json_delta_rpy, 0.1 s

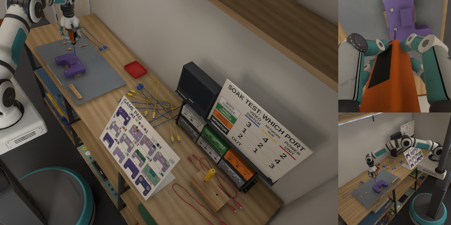R 577 496 1020, 0 0 -100, -38 93 0, 41, tips 0 -28 146, 26 -10 146, 18 23 146, -17 23 147, -25 -10 147. Base. Camera 59 -719 1983, 51 37 -78, 74 -65 17

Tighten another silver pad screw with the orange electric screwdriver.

{"arm": {"position": {"x": -0.1, "y": 1.2, "z": -3.2}, "grip": 0.17}}
